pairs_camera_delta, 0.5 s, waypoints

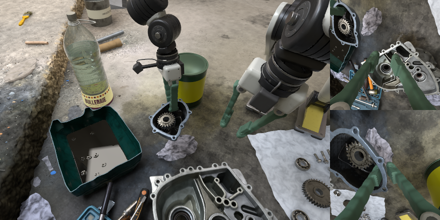R 25 -14 692, 10 81 57, -29 -53 80, 7. L 159 34 460, -18 55 82, 82 55 -19, 26. Camera 664, 0 -69 -72

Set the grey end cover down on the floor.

R: position x=-51 y=-60 z=+97 rotation rx=-1.8 ry=-1.5 rz=+1.4 grip=-7 | L: position x=+0 y=+0 z=+0
